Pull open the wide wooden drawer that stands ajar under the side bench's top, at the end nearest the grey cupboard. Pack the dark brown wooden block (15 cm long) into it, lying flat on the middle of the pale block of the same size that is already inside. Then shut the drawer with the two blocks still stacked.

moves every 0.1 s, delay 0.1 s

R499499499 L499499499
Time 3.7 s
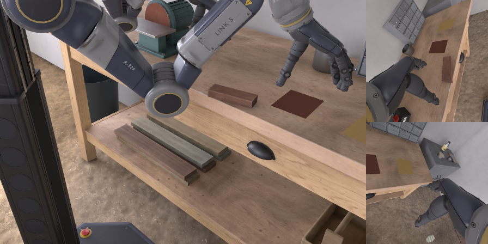C533 R561579410500600500600500502096t515488623i521606624m504606625r487607622l472604602e487587414 L516591507500600500400500498096t515512623i521394624m504394625r487393622l472396602e446588549

R499502499 L499502499
R499509499e500509500 L499509499e500509500
R498516499e501517500 L499516499e502517501
R499518499e502519500 L499517500e503519501
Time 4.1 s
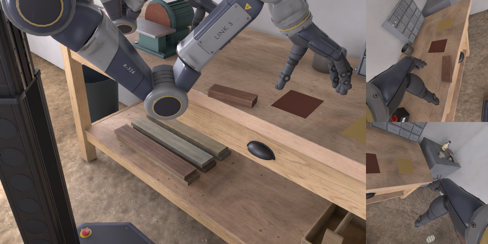C533 R561584410500600500600500502096t515488623i521606624m504606625r487607622l472604602e486591414 L516595507500600500400500498096t515512623i521394624m504394625r487393622l472396602e445592548

R500512499e502514500 L499513500e502514501
R499505499
hold
hold
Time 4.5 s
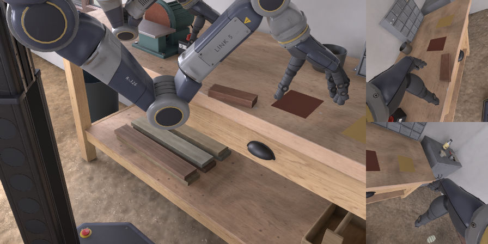C533 R561587410500600500600500502096t515488623i521606624m504606625r487607622l472604602e487595414 L516598507500600500400500498096t515512623i521394624m504394625r487393622l472396602e446596549

hold
hold
hold
Rt518509502i501507497m500503500r500501500
Rt548539497i502520490m500516497r499508497l499502499
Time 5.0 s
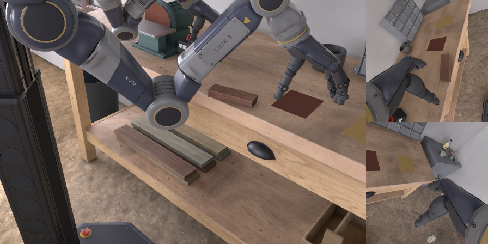C533 R561587410500600500600500502096t519489624i521607624m504607625r487607622l472604602e487595413 L516598507500600500400500498096t515512623i521394624m504394625r487393622l472396602e446596549

Rt559569479i504529482m500529491r498521491l496506496
Rt537588459i505531476m500537482r497526486l492512490
Rt498578456i504519482m501529481r496526482l491514487
Rt480549471i502509490m501514489r497516486l492513487
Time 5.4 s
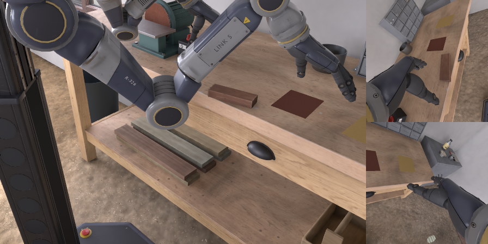C533 R561587410500600500600500502041t572589583i527640601m504649607r484638605l464616594e487595413 L516598507500600500400500498096t515512623i521394624m504394625r487393622l472396602e446596549

Rt483520489i500501498m500506494r499506495l496506494
Rt491507497i499493505m500499501l498503497
Rt498500500i498472512m500481512r501489509l499500499
Rt502497502i497453507m500454515r502467514l502483509
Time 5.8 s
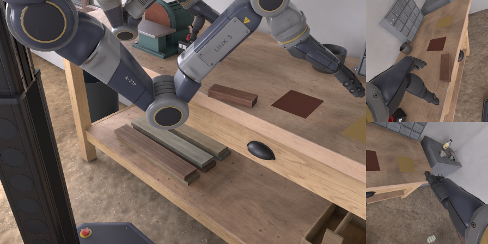C533 R561587410500600500600500502022t559601576i525630611m504646609r483639604l461619590e487595413 L516598507500600500400500498096t515512623i521394624m504394625r487393622l472396602e446596549

Rt502497503i498451495m500444505r503448507l505463509
Rt505496502m500456494r503452495l507455500
Rr501473492
Rt502498501i500497498m500492496
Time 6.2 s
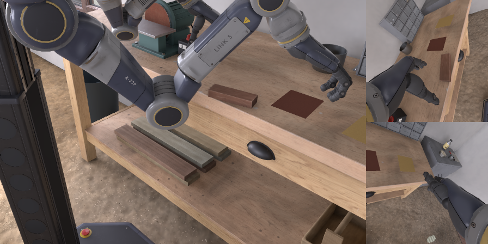C533 R561587410500600500600500502000t564597579i523581606m504585612r487581608l468572594e487595413 L516598507500600500400500498096t515512623i521394624m504394625r487393622l472396602e446596549

Ri500499499r500497498l500496497
R498502501502501500500l500497498
R495514506509505502500l500498498
R493527511516509504500
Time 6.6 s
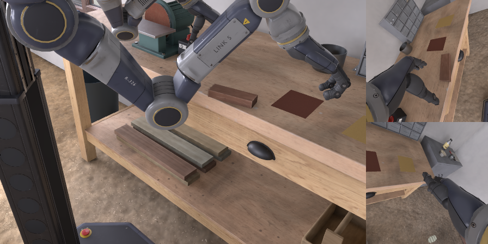C533 R560592412498600509600503497000t564596580i523580605m504584611r487579606l468569591e485596414 L516598507500600500400500498096t515512623i521394624m504394625r487393622l472396602e446596549

R491534515521511505500
R490537516523512505500
R490538516523512505500
R490539516522513505500
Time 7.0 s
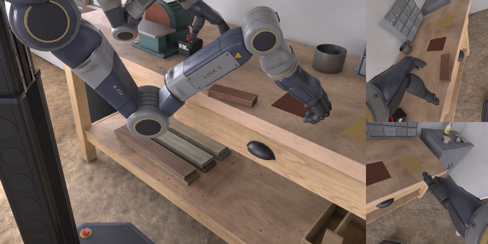C533 R556608421495590543597514482000t564596580i523580605m504584611r487579606l468568591e473604415 L516598507500600500400500498096t515512623i521394624m504394625r487393622l472396602e446596549

R490539517522513505500
R489539517523512505500
R489539517523512505500
R489540518523513505500
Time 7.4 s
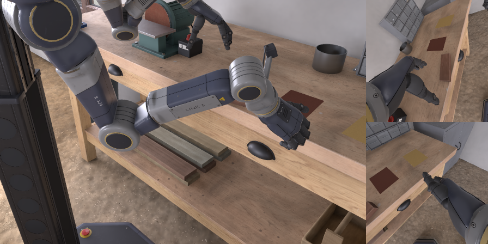C533 R552625430500569572591530471000t564596580i523580605m504584611r487579606l468568591e458611412 L516598507500600500400500498096t515512623i521394624m504394625r487393622l472396602e446596549

R489540518523513505500
R489540518523512505500
R489540518523512505500
R489540519523513505500
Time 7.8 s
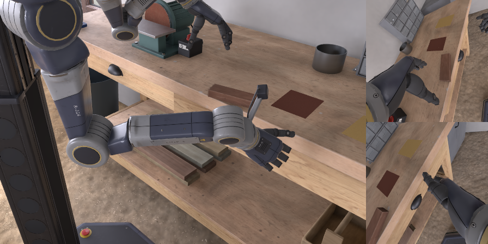C533 R548642439511540591582548469000t564596580i523580605m504584611r487579606l468568591e443615403 L516598507500600500400500498096t515512623i521394624m504394625r487393622l472396602e446596549

R489540519523513505500
R488540520522512505500
R489537519521511504500
R490534518520511504500
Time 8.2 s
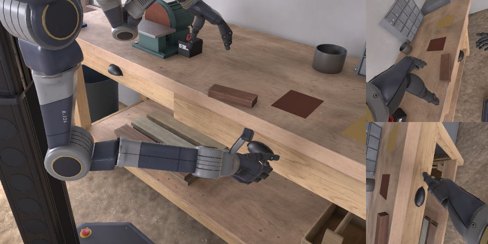C533 R544658448526510596572564474000t564596580i523580605m504584611r487579606l468568591e436616396 L516598507500600500400500498096t515512623i521394624m504394625r487393622l472396602e446596549

R490533517519511505500
R491533516518510505500e506499516
R493524513514508503500
R496510507507504501500
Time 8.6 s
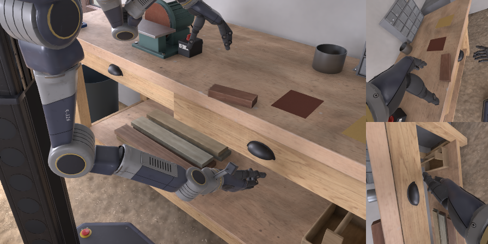C533 R541670454538491592565573480000t564596580i523580605m504584611r487579606l468568591e438616401 L516598507500600500400500498096t515512623i521394624m504394625r487393622l472396602e446596549

hold
hold
hold
hold
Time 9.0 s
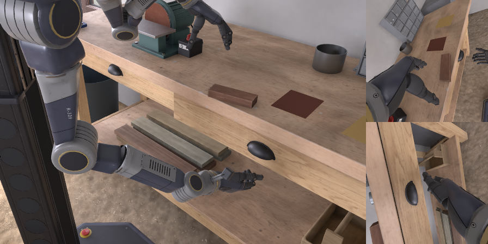C533 R541670454539490592565573481000t564596580i523580605m504584611r487579606l468568591e438616401 L516598507500600500400500498096t515512623i521394624m504394625r487393622l472396602e446596549

hold
R498498499
hold
hold
hold
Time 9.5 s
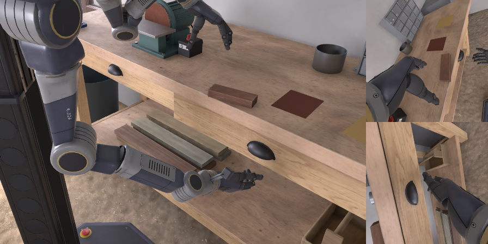C533 R541670454539490592565573481000t564596580i523580605m504584611r487579606l468568591e438616400 L516598507500600500400500498096t515512623i521394624m504394625r487393622l472396602e446596549

R509498509
R518498519
R522497523
R521497521
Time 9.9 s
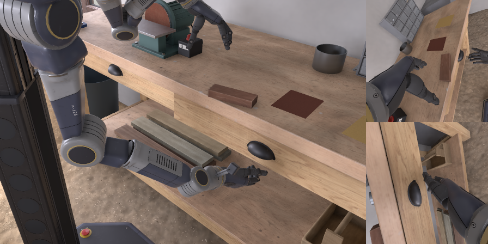C533 R549669462539489592565573481000t564596580i523580605m504584611r487579606l468568591e445614409 L516598507500600500400500498096t515512623i521394624m504394625r487393622l472396602e446596549

R516497516
R511497511
R507494507
R503490504
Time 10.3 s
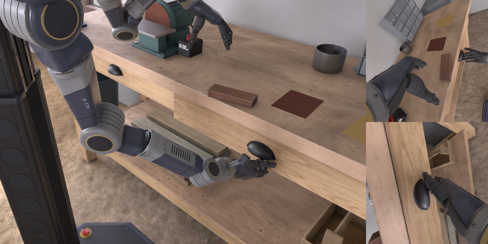C533 R553668467539489592565573481000t564596580i523580605m504584611r487579606l468568591e451612414 L516598507500600500400500498096t515512623i521394624m504394625r487393622l472396602e446596549

R500488501
R497489497 Lt500496501i500504501m500504500r500504500l500503502
R487492487 Lt500489501i500512501m500512500r500512500l500509505
R476497475 Li500513501m500512500r500512500
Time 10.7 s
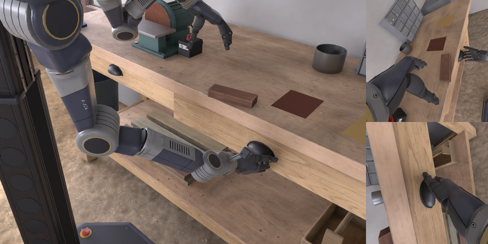C533 R550663465538489592565573482000t564596580i524586607m504584611r487579606l468568591e446614410 L517599507500600500400500498087t515504624i521403626m504402625r488401622l472401605e446596549

R468500463 Lt500488500i500511500m500512500r500512500l501509504
R460500454i499493498 Lt500494501i500501500m500501500r500506500l501505502
R458500450i499492497 Lt501479500i500509500m500505500r500504500l500504502
R459500450i499491496 Lt500495500i500502500m500501500l500502501
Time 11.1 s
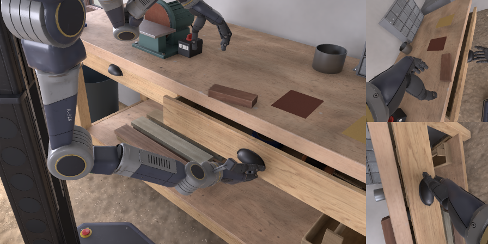C533 R537663451537489592566573483000t564596580i523586607m504584611r487579606l468568591e433616389 L517598507500600500400500498070t515493625i521410626m504408625r488410622l472408608e446596549

R461500453i499490496 L499499499t500485499i500508500m500506500
R461500455i500490496 Lt499509500i500497500m500501500
R460500456i500491496 L499500500
R460500455i500490496
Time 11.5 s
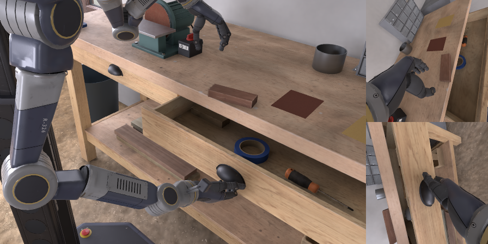C533 R521663434537489592565574483000t564596580i523583605m504584611r487579606l468568591e420610369 L517599507500600500400500498065t515492625i521412626m504411625r488410622l472409609e446596549

R459500454499502500500i500490496 Lt500504499
R459500453
R459500453
R460500455i501490496
